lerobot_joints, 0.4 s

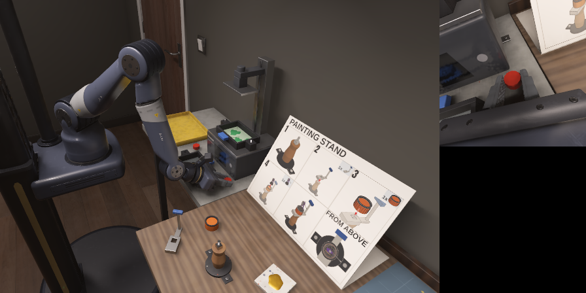R joints 53 59 104 -57 -50 15, 470 -309 17, 86 -8 -50, -8 -100 1, 29. Torso joints 534. Base. Camera 41 -1019 699, 41 73 -54, 88 -48 2
{"j1.pos": 53.3, "j2.pos": 59.3, "j3.pos": 104.3, "j4.pos": -57.5, "j5.pos": -49.7, "j6.pos": 15.5, "grip.pos": 26, "t1.pos": 534.2, "forward.pos": 0.0, "left.pos": 0.0, "turn_left.pos": 0.0}

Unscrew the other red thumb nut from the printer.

{"j1.pos": 53.1, "j2.pos": 59.1, "j3.pos": 104.2, "j4.pos": -58.0, "j5.pos": -49.0, "j6.pos": 16.4, "grip.pos": 60, "t1.pos": 534.2, "forward.pos": 0.0, "left.pos": -0.1, "turn_left.pos": 0.0}
